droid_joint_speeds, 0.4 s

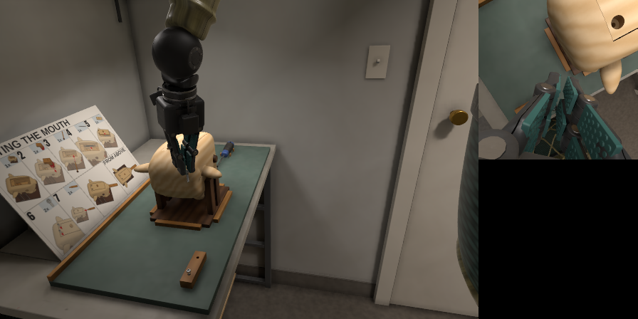R joints 133 15 22 121 -81 -34 114, 653 -162 1051, 16 -12 -98, -58 -82 0, 8. Torso joints 814. Base. Camera 293 341 1329, 37 -83 -42, -92 -39 -4

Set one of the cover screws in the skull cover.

[0.09, 0.38, -0.05, -0.25, 0.27, -0.24, -0.70, 1.00, 0.000, 0.000, 0.000, 0.000]
